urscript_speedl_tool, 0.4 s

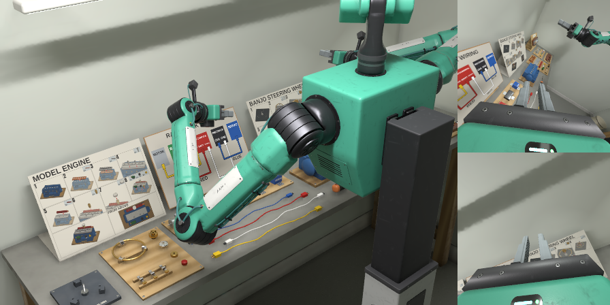R 347 699 2062, -58 7 81, 80 24 55, 20. L -27 793 1736, 65 36 67, 76 -30 -58, 20. Base. Camera 1202, -1 48 88, 100 3 0

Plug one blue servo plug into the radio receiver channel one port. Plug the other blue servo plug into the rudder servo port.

speedl(in_tool([-0.120, -0.016, -0.021, 0.67, -0.16, -0.22]), a=5) # right
rq_move(209) # right
speedl(in_tool([-0.073, -0.016, -0.023, 0.07, -0.42, 0.12]), a=5) # left
rq_move(209) # left
set_base([0.000, 0.000, 0.000])
